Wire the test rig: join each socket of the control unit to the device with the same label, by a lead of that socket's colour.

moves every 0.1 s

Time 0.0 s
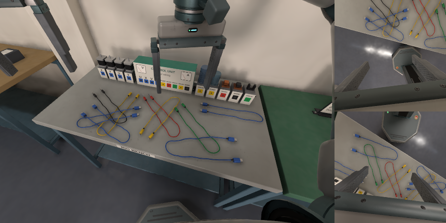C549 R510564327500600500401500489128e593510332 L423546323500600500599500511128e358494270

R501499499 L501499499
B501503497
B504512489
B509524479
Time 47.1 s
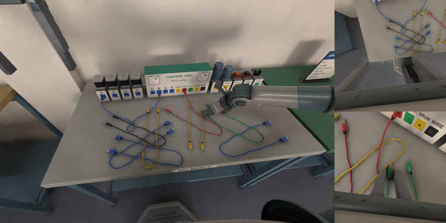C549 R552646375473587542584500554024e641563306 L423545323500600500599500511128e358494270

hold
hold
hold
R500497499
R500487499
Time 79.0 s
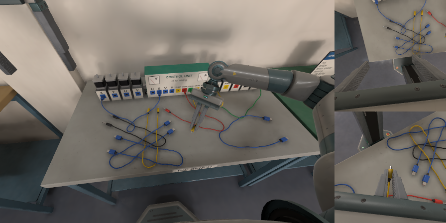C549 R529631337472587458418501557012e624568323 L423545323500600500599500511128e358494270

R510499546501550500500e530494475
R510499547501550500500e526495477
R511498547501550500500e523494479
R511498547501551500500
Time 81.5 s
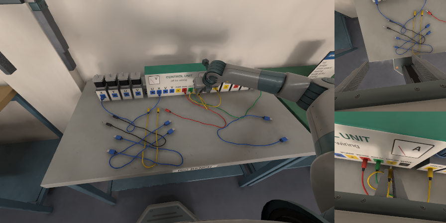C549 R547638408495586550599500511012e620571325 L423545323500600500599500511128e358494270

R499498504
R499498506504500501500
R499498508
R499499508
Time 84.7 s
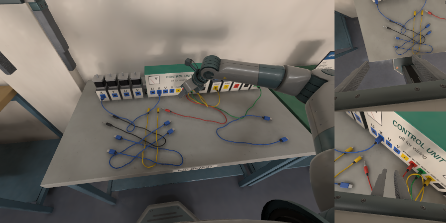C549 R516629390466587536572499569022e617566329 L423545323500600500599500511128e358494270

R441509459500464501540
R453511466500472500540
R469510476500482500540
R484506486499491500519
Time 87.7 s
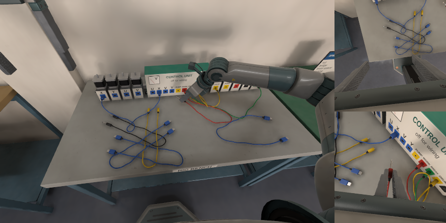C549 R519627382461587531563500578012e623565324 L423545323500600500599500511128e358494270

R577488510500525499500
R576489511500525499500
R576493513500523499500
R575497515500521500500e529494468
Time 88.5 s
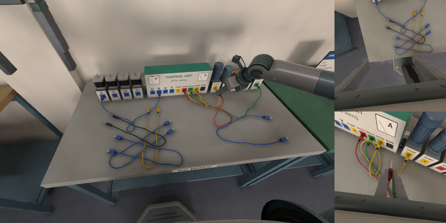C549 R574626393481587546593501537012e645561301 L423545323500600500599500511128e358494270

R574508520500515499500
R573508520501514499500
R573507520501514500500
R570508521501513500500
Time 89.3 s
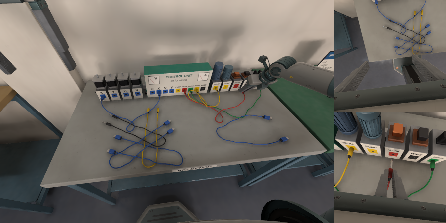C549 R614635408494587549599501512012e648562295 L423545323500600500599500511128e358494270

R501514513e491505513
Re495501507
hold
R499498499
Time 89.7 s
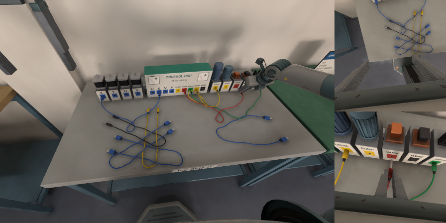C549 R614638410495587550599500510012e647563298 L423545323500600500599500511128e358494270

hold
hold
hold
hold
R498498499
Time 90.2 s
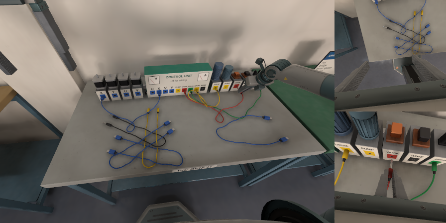C549 R614638410495587549599500510012e646564298 L423545323500600500599500511128e358494270

hold
hold
R498497500
R498497502
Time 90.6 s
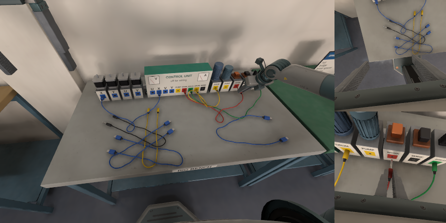C549 R613638411495587549599500510012e646564298 L423545323500600500599500511128e358494270

R498497504501500500500
R498498505
R498498506
R498498507
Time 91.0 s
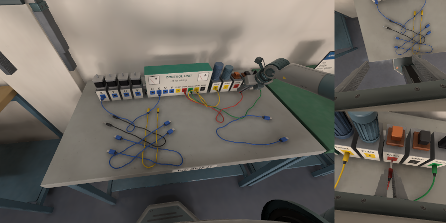C549 R613637412495586550599500510012e645564300 L423545323500600500599500511128e358494270

R498498509
R498498512
R497497514
R497498515
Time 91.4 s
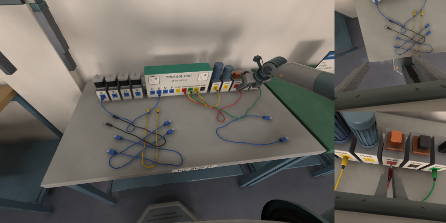C549 R613638416495587549599500511012e643564303 L423545323500600500599500511128e358494270

R497497516
R497497517
R497497520
R497497523
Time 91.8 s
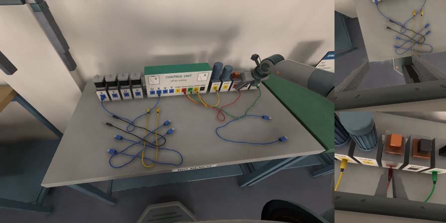C548 R612638420495588547599500511012e640565308 L423545323500600500599500511128e358494272

R497497521
R497497513
R499497504
R500497497
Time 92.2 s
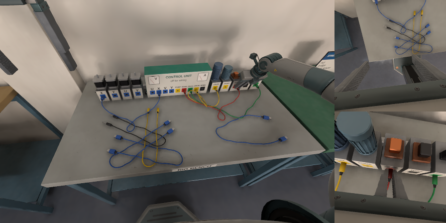C548 R612638422495588546599500511012e638565310 L423545324500600500599500511128e358494272

R499497496
hold
hold
hold
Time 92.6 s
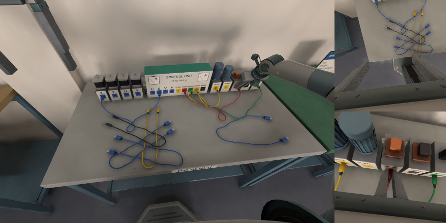C549 R612638420495587550599500510012e640565306 L423545323500600500599500511128e358494270

hold
hold
R498498497500500500510
hold
hold
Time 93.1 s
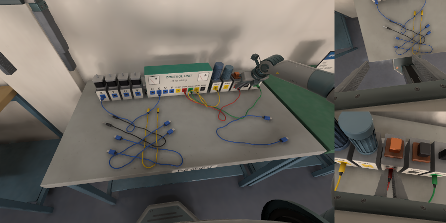C549 R612638420495587550599500510012e641565306 L423545323500600500599500511128e358494270

hold
hold
R500498498
R500492496
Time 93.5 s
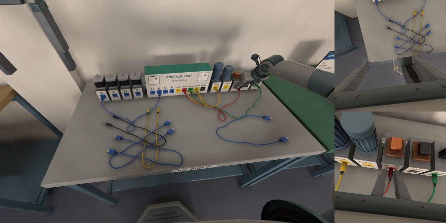C549 R612637420495587550599500510022e641565306 L423545323500600500599500511128e358494270

R501481489
R492472482
R477470475
R457476474500501500500
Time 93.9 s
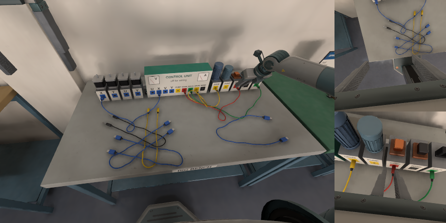C549 R610630415495586550599500510022e644562302 L423545323500600500599500511128e358494270

R441486475e495494508
R431494477500502500500
R427499478
R426500478500502500500
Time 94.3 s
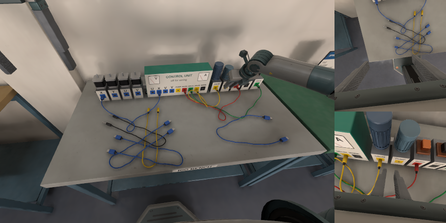C549 R585627407496586550600499508022e642561305 L423545323500600500599500511128e358494270

R426500478
R426500478499502500500e471504532
R426500479
R427500479500502500500
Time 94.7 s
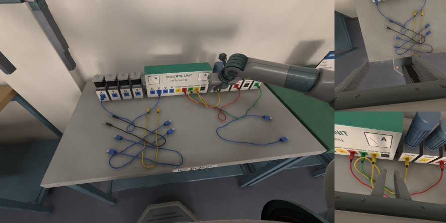C549 R563627401497587550600499506022e633563316 L423545323500600500599500511128e358494270

R427500479500502500500
R427500478
R426500478500502500500e449508536
R426500478e445506535
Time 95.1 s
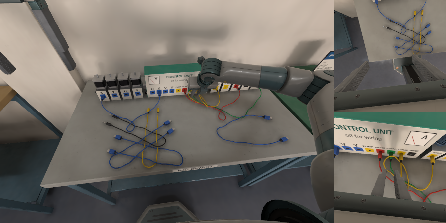C549 R535628393499587550600499504022e618566328 L423545323500600500599500511128e358494270

R426500478500502500500e440504534
R427500478500502501500
R427500479500502501500
R428502479500502500500
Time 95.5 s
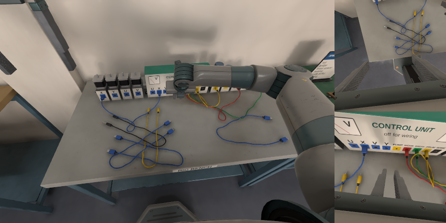C549 R510628386500587550600500501022e597568339 L423545323500600500599500511128e358494270

R428505478
R435509479500501500540e433509515
R447512482500501500540e446510509
R465510487500501501537
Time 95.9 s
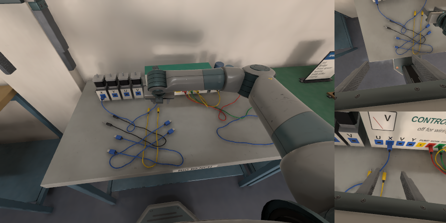C549 R491631381501587550600499500062e575571345 L423545323500600500599500511128e359494270

R483506492
hold
hold
hold
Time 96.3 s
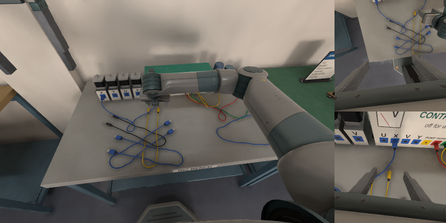C549 R486633379501587550600500499080e570573345 L423545323500600500599500511128e359494270

hold
hold
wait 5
R502499499
hold
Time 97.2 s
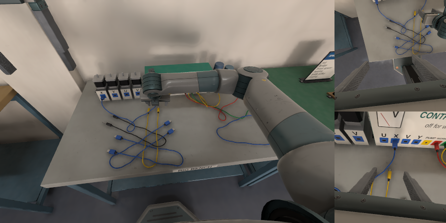C549 R486633379500587550600500499080e571573345 L423545323500600500599500511128e359494270

hold
R502499499
hold
hold
R501508497500500500460
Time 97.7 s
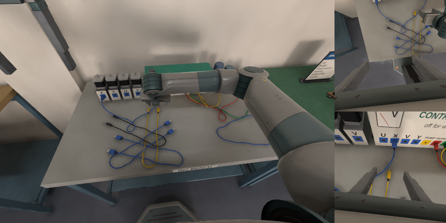C549 R486633379500587550600500499080e571573345 L423545323500600500599500511128e358494270

R502517495500500500460
R502525494500499500460
R502526496501499500477
R502525497
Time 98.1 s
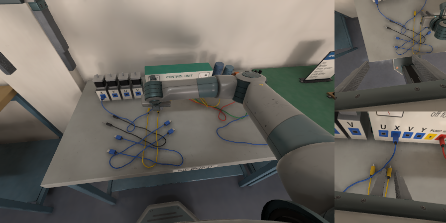C549 R487641378500587550600500500024e571577344 L423545323500600500599500511128e358494270

R501521499
R501514503500500500500
R501507507
hold
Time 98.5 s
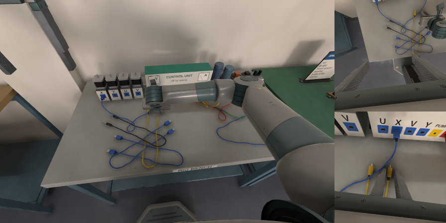C549 R487646379500586550600500500024e571581343 L423545323500600500599500511128e358494270

R501501502500500500476
hold
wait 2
R501497499
R501486499
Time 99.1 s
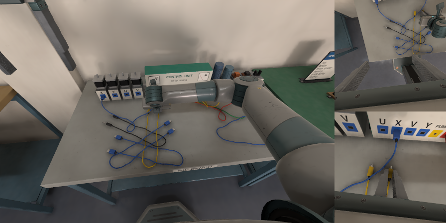C549 R487646380501586550600499500013e571581343 L423545323500600500599500511128e358494270

R502471501
R512460507500499500500e512473505
R525457514500498500500
R542468524500496500500
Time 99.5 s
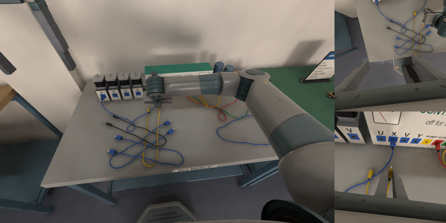C549 R490635382500586550600499501013e575573344 L423545323501600500599500511128e359494270

R554481531500495500500
R560491536500494501500
R560497537500494500500
R550505536500495500500e540496486
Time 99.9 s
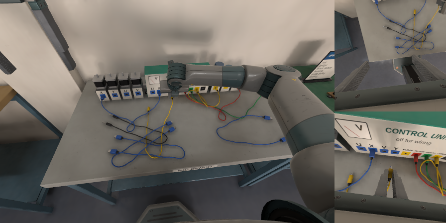C549 R506630391497587550600500506013e593569340 L423545323500600500599500511128e358494270

R537511534
R520517529501498500500
R509519522
R502514513
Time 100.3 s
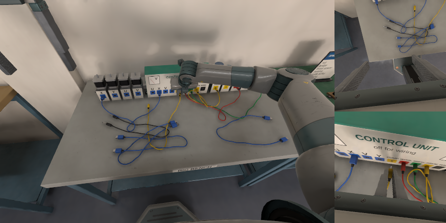C549 R518635403495587549599500510013e599570338 L423545323500600500599500511128e358494270

R500506506
hold
hold
hold
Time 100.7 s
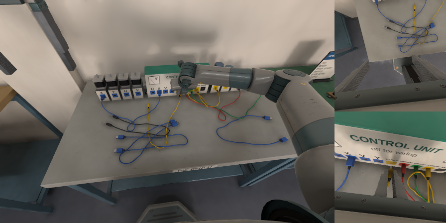C549 R518638405495586550599499511013e599571337 L423545323500600500599500511128e358494270

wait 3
R500499499
hold
hold
R500499499
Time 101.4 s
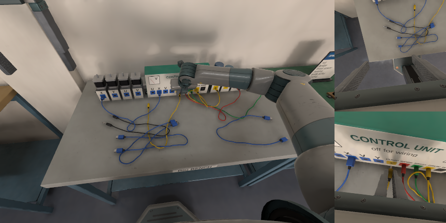C549 R518638405495586550599500511013e599571338 L423545323500600500599500511128e358494270

hold
hold
R500499501500499500500
R500499502
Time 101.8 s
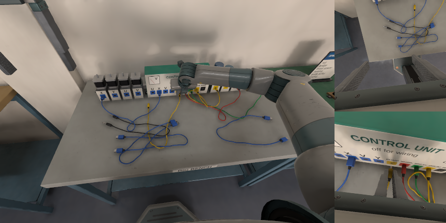C549 R517638405495587550599499511013e599571338 L423545323500600500599500511128e358494270

R500498504501499500500
R500498505501499500500
R500498506
R500499507
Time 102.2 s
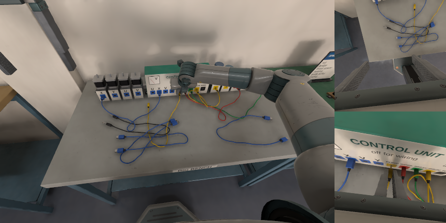C549 R517638407495586550599499512013e598571338 L423545323500600500599500511128e358494270

R499499510
R499499512
R498498516
R498497518
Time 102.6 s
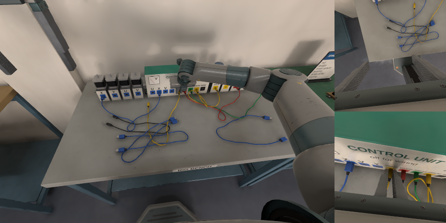C549 R517638411495587549599499512013e596571339 L423545323500600500599500511128e358494271

R499497515
R499497513
R500497505
R501498498
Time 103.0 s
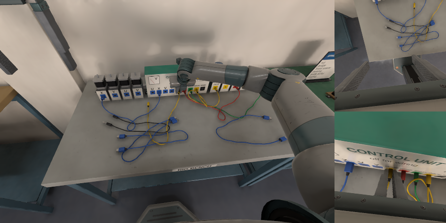C548 R517638412495588547599499512013e595571341 L423545324500600500599500511128e358494272

R501498497
hold
hold
hold
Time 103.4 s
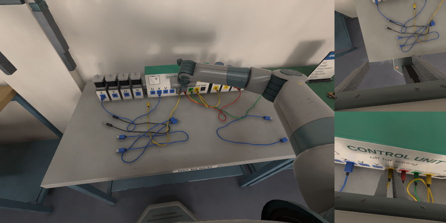C549 R517638410495586550599499512013e597572338 L423545323500600500599500511128e358494270

hold
hold
R500498498500500500510
hold
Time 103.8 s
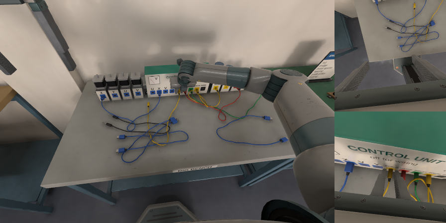C549 R517638410495586550599499512023e597572338 L423545323500600500599500511128e358494270

hold
hold
R501493495
R502482489e505489500
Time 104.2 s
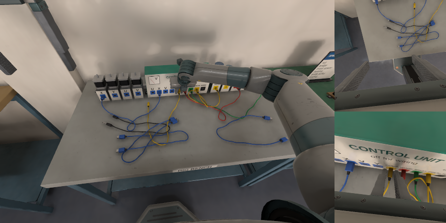C549 R517637409495586550599499512023e597571338 L423545323500600500599500511128e358494270

R498473478500497501500e510484499
R491470466499492501500
R482477453499485500500
R471485444499478500500
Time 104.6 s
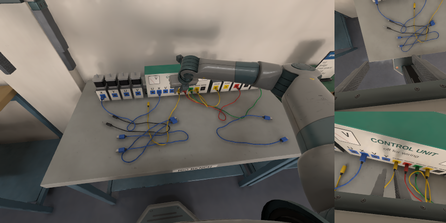C549 R513628397489586549597500523023e601566338 L423545323500600500599500511128e358494270

R464494438499473500500
R461499436499471500500e502501499
R460500434500470500500e497500501
R460501434500470500500e495502502
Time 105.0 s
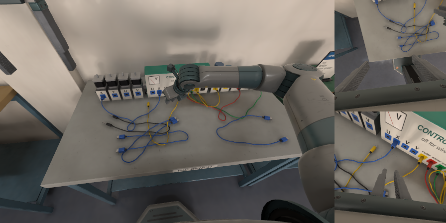C549 R500627376474587543584499554023e602566337 L423545323500600500599500511128e358494270

R460500433500470501500e490501504
R460500433499470501500
R460500433499470500500
R460500433499470500500
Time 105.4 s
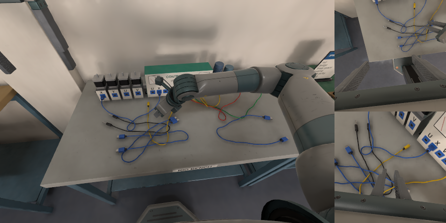C549 R487627357462587532564500577023e598566339 L423545323500600500599500511128e358494270

R461500434499470500500
R461500433499470500500e469502510
R462500433499470501500e466499510
R462500433500470501500
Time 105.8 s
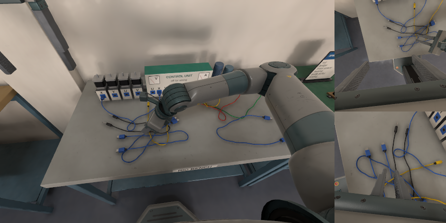C549 R474628334453587517534500594023e588567343 L423545323500600500599500511128e358494270

R463503433500470500500
R463506434500471500500
R468509440499475500507e455507506
R475511451499481501500e463507503
